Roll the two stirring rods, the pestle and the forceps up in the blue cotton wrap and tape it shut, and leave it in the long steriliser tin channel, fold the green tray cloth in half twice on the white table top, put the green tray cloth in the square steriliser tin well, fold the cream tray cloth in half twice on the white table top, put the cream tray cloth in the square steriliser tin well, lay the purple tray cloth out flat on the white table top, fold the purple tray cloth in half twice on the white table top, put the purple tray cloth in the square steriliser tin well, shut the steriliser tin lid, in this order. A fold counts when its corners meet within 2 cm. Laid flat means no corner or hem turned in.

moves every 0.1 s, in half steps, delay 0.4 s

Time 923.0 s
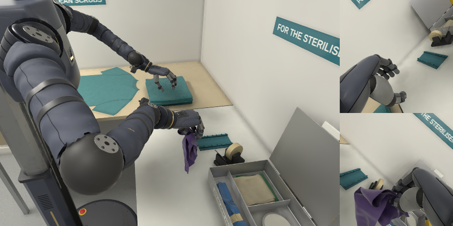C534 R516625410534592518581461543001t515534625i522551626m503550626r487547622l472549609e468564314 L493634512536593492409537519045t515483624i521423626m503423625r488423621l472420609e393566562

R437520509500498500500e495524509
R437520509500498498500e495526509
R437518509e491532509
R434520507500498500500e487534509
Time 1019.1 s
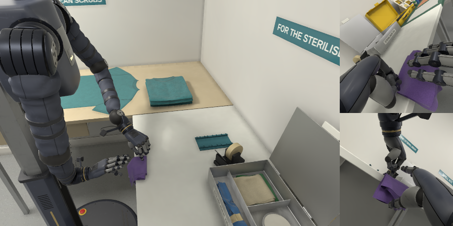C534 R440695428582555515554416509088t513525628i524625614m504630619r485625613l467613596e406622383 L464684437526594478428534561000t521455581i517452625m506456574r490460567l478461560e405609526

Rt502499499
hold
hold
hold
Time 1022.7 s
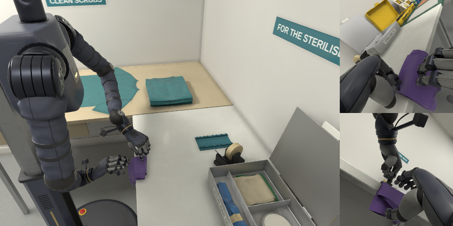C534 R444691431592535517534406506062t515508624i521585625m504586626r487586622l472587610e411638373 L464684437526594478428534561000t521455581i517452625m506456574r490460567l478461560e410617533

R500500500
R500500500
R506500501500502500500
R514502501500504500500e493500507
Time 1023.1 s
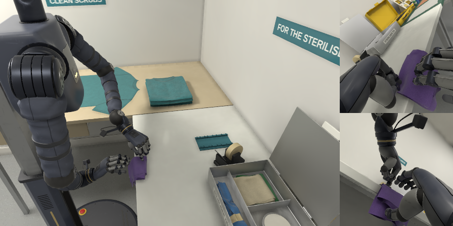C534 R445690431594531517531405505062t515508624i521585625m504586626r487586622l472587610e410638375 L464684437526594478428534561000t521455581i517452625m506456574r490460567l478461560e410617533

R516502500500506500500e491500507 Li500501500
R514502503500506500500e495500507
R514500503e501500506
R514500503500502500500e505500506
R516500500500504500500
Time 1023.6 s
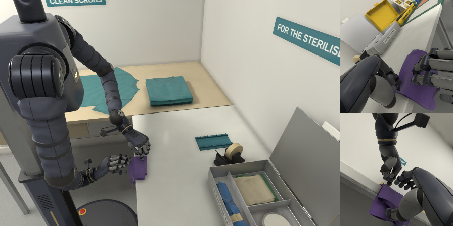C534 R447690431594531515530405505062t515508624i521585625m504586626r487586622l472587610e409637375 L464684437526594478428534561000t521455581i517452625m506456574r490460567l478461560e410617533

R514500503 Li500499500
R512500503
R512500503500502500500
R512500503 Li499498501
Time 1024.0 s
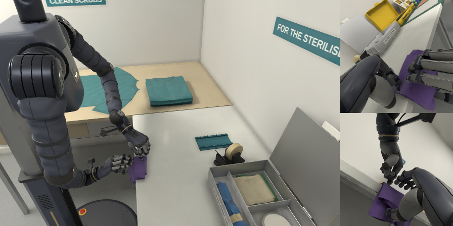C534 R450690431594531512531405504062t515508624i521585625m504586626r487586622l472587610e409637377 L464684437526594478428534561000t521456581i517453624m506456574r490460567l478461560e410617533

R512498503
R508496499 Li499497501
R502494498
R496492498
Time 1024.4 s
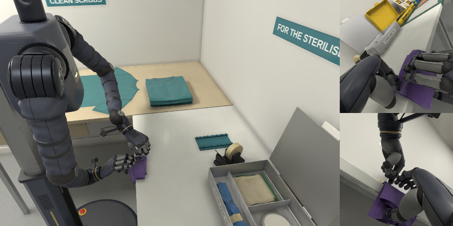C534 R453690432595531510531405503062t515508624i521585625m504586626r487586622l472587610e410638378 L464684437526594478428534561000t521456580i518454624m506456574r490460567l478461560e410617533

R494490499
R494492499
R496492498
R496490498
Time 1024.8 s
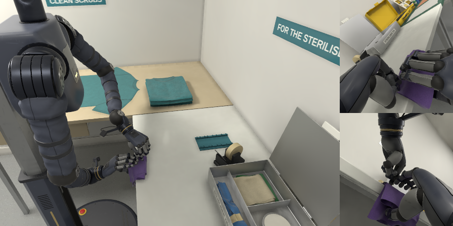C534 R455690432595531510531405503062t515508624i521585625m504586626r487586622l472587610e411638376 L464684437526594478428534561000t521456580i517452625m506456574r490460567l478461560e410617533

R494490499
R494492499
R496492498
R496490498
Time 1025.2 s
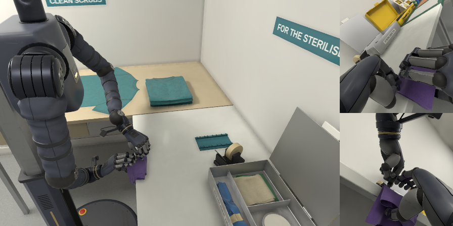C534 R454688432595531510531405503062t515508624i521585625m504586626r487586622l472587610e411638374 L464684437526594478428534561000t521456581i517451625m506456574r490460567l478461560e410617533

R494490499
R494492499 Li500500499
R496492500
hold
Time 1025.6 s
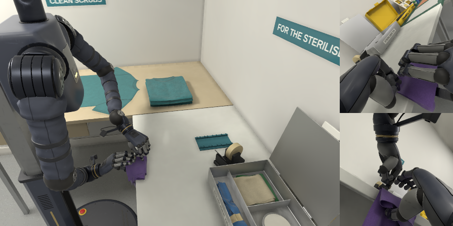C534 R453686431595531510531405503062t515508624i521585625m504586626r487586622l472587610e411638372 L464684437526594478428534561000t521456581i517451625m506456574r490460567l478461560e410617533

hold
R500500498
Li499497501
hold
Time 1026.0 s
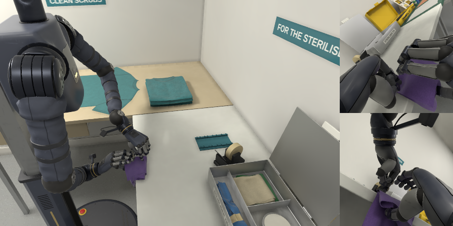C534 R451684431595531510531405503062t515508624i521585625m504586626r487586622l472587610e410637370 L464684437526594478428534561000t521456580i517453624m506456574r490460567l478461560e410617533

Li499497501
hold
hold
R500500500500500502500t500503500i500498500m500498499r500498500
Rt500506500i500494500m500495499r500495500l500497500
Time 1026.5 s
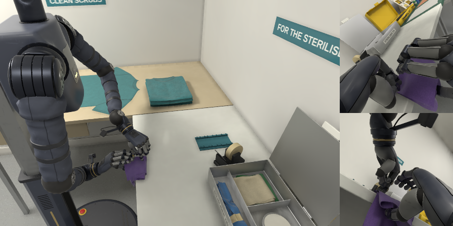C534 R451684431595531510531405503062t515508624i521585625m504586626r487586622l472587610e410637369 L464684437526594478428534561000t521456580i517453624m506456574r490460567l478461560e410617533

R500500500500500502500m500495500
R498500500498500504500t500505500i500495500m500495500r500495500l500497499
Rt500504500i500495500m500496500r500495500l500497499 Li500501500
R500500500500500502500t500504500i500495500m500495500r500495500l500497500
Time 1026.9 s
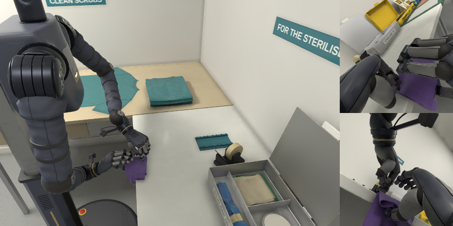C534 R451684431594532510531405503060t515510624i521584625m504584625r487585622l472587610e410637369 L464684437526594478428534561000t521455581i517451625m506456574r490460567l478461560e410617533

R500500500500500504500i500495500m500495500r500495500l500495500
Rt500504500i500495500m499496500r500495500l500494500
R498500500500498502500i500496500m499495500r500495500
R498500500500498502500t500504500i500496500m500496500r500495500l500495500 Li500501499
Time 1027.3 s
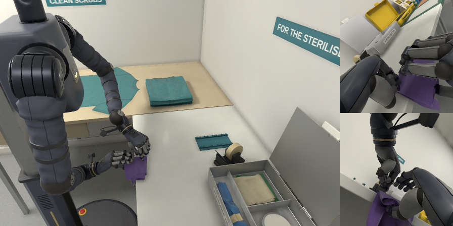C534 R451684431594534510533406504047t515516624i521577625m504578625r487579622l473582609e410637368 L464684437526594478428534561000t521455580i517451625m506456574r490460567l478461560e410617533

R498500498498500504500t500503500i500496500m500496500r500495500l500495500
Rt500504500i500496500m500495500r500495500l500495500
R500500500500500502500t500504500i500496500r500495500l500495500 Li500503499
R500500500500500502500t500504500i500496500m500496500r500495500l500495500
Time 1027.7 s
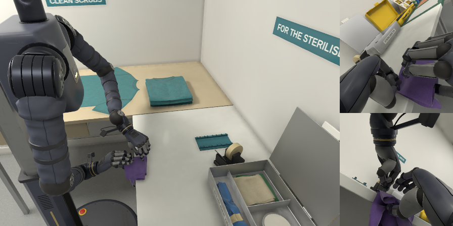C534 R451684431593536511536407504038t515519624i521572625m504572625r488572622l473576609e410637367 L464684437526594478428534561000t521455580i517451625m506456574r490460567l478461560e410617533

R498500500500498504500t500504500i500496500m500495500r500495500l500495500 Li501504499
Rt500504500i500496500r500495500l500495500
R500500500500500502500t500504500i500495500m500495500r500495500l500495500
R500500500498500504500t500504500i500495500m500495500r500495500l500495500 Li500499500
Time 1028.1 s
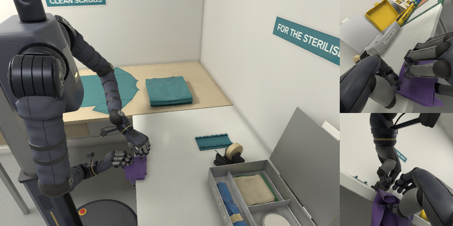C534 R451684431592538510538407504028t515524624i521567625m504567625r488566622l473570609e410637366 L464684437526594478428534561000t521455580i517453624m506456574r490460567l478461560e410617533

Rt500504500i500495500m500495500r500495500l500495500 Li499498501
R498500498500500502500t500504500i500495500m500495500r500494500l500495500
R498500498500500502500t500505500i500495500m500495500r500494500l500495500
R498500500498500504500t500505500i500495500m500495500r500494500l500495500 Li499498500
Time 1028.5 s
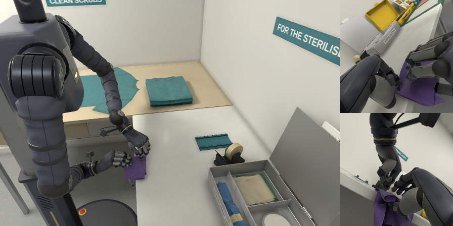C534 R450684431591540511540408504019t515528624i521561625m504562625r488560622l472564609e410637365 L464684437526594478428534561000t521455580i518455623m506456574r490460567l478461560e410617533

Rt500505500i500495500m500495500r500494500l500495500
R500500500500498502500t500505500i500495500m500495500r500495500l500495500
R500500500500498504500t500505500i500494499m500495500l500495500 Li499497501
Rt500505500i500494499m500495500l500495500
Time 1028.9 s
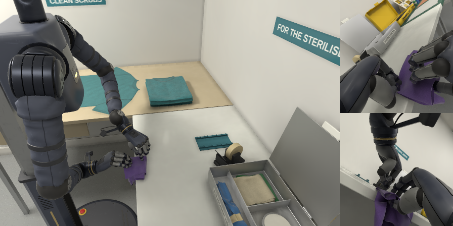C534 R450684431590542511542409505008t515533624i521555626m504555625r487553622l472557609e410637364 L464684437526594478428534561000t521455580i517453624m506456574r490460567l478461560e410617533

Rt500506500
Rt500508499
Rt500508498i500495499m501497499
Rt501513496i499493498m501496498
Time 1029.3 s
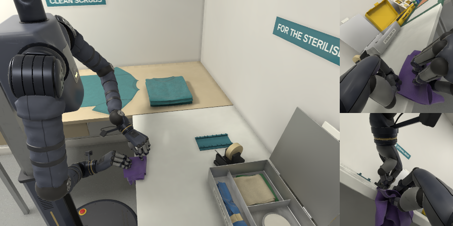C534 R450684431589545512544411506000t515537625i521551626m504550626r487548622l472551609e410636362 L464684437526594478428534561000t521456580i517453624m506456574r490460567l478461560e410617533

Rt501514495i499492497
hold
hold
R500500500500500502500m500496498
R498500498
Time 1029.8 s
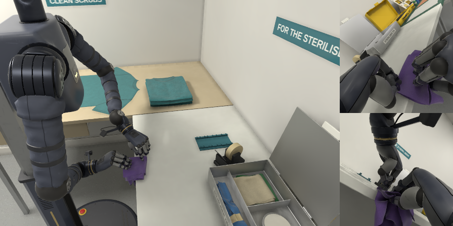C534 R450684431589545512544411506000t515537626i522550626m504548626r487547622l472549609e410636362 L464684437526594478428534561000t521456581i517452625m506456574r490460567l478461560e410617533

R498500498498500502500
R498500500498500504500
hold
R498500498500498502500
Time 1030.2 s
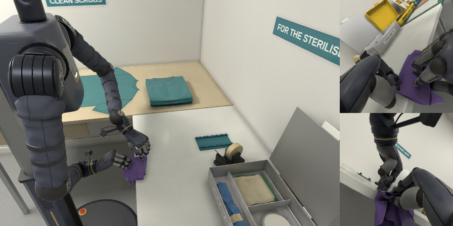C534 R450684431588545512545411506000t515537626i521549625m504548626r487547622l472549609e410636362 L464684437526594478428534561000t521456580i517452625m506456574r490460567l478461560e410617533

R498500498500498504500
Li499500500
R498500500500500502500
R498500500498500502500
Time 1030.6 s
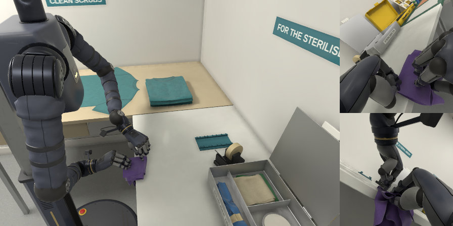C534 R449684431587547511547412506000t515537626i521549625m504548626r487547622l472549609e409636361 L464684437526594478428534561000t521456580i517452625m506456574r490460567l478461560e410617533

R498500500498500502500 Li500499500
hold
hold
hold
